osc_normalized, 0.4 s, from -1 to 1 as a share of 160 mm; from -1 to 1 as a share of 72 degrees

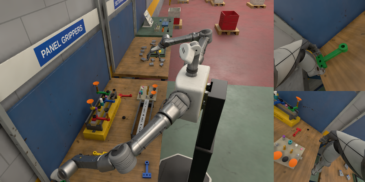R 501 -548 334, 0 0 -100, 98 20 0, 104, tips 9 -10 133, 25 112 135, 6 113 135, -11 113 131. L 628 686 62, 1 1 -100, -99 -12 -1, 50, tips 13 -18 134, 25 -84 135, 7 -84 135, -11 -47 60. Base. Camera -73 989 1134, 37 -72 -58, -90 -42 -5

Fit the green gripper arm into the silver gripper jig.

[0.000, 0.000, 0.000, 0.000, 0.000, 0.000, -1.00, 0.000, 0.000, 0.000, 0.000, 0.000, 0.000, 0.000, 0.000, 0.000, 0.000, 0.000, 0.000, -0.101, -0.443, 0.449, 0.000, 0.000, 0.000, 0.33, -0.006, -0.001, 0.001, 0.000, 0.000, 0.000, 0.000, 0.000, 0.000, 0.000, 0.000, 0.000, 0.000, 0.000, 0.000]
